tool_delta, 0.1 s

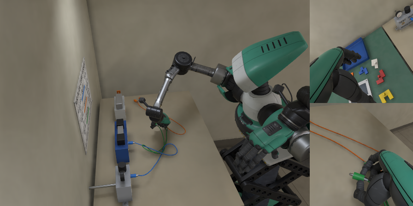R -19 893 1145, -31 93 22, 70 7 71, 3, tips 18 33 106, 19 59 108, 7 43 65, -10 41 58, -21 40 52. L 273 561 558, 0 100 0, 97 0 23, 96, tips 15 12 123, 21 -106 124, 4 -106 125, -13 -107 122, -28 -104 102. Base. Camera 939, -2 54 84, 100 3 0

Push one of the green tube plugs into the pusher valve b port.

R511487495510499483498t500503498i501496498m500500499r500500500l500500500 L500500500 B500500500
